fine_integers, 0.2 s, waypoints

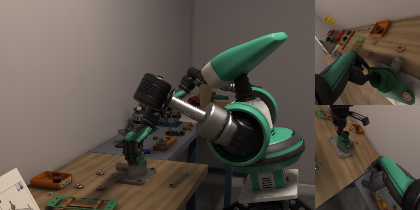R 420 -245 186, -1 2 -100, 86 51 0, 14, tips 15 26 124, 16 67 125, 7 43 74, -10 40 66, -21 39 60. L 484 60 87, 1 1 -100, -55 -83 -1, 4, tips 6 -33 123, 16 -60 125, 7 -44 74, -10 -41 66, -21 -39 60. Base. Camera -102 1554 575, 31 -94 -17, -95 -31 1
42035,-24536,18555,-15478,-27137,-194,1390,1468,2603,12429,1553,6674,12540,657,4313,7412,-996,4028,6605,-2102,3939,5953,48390,6049,8744,-29987,9052,-124,388,553,-3282,12302,1566,-5961,12489,659,-4380,7400,-976,-4053,6583,-2124,-3862,5964,0,0,0

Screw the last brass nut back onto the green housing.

42087,-24553,18522,-15475,-27132,-194,1388,1435,2552,12432,1544,6694,12540,654,4309,7417,-1009,4033,6587,-2073,3950,5956,48654,5831,8809,-26926,16049,-152,0,1553,-4582,12002,1767,-4860,12089,659,-4376,7086,-976,-4050,6270,-2024,-3862,5664,-4,3,0
